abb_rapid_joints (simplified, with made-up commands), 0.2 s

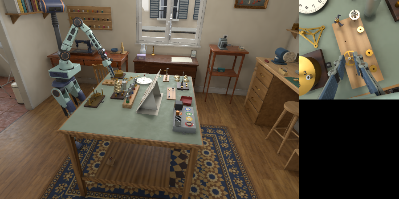R joints -44 28 -26 126 16 9 10, 496 129 98, 38 -2 -92, -5 -100 0, 26. Torso joints 420. Base. Camera 1183 -1716 890, -12 86 -50, 99 15 2
MoveAbsJ [-43.7,27.5,-26.4,125.8,15.6,9.1,10.2], v10, fine, tool0;
g_MoveTo 25.9;
Set_torso [420.1];
Set_base [0.0,0.0,0.0];

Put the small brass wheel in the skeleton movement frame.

MoveAbsJ [-42.7,28.3,-25.3,125.8,15.9,8.2,10.0], v40, fine, tool0;
Set_base [-0.1,-0.1,0.0];
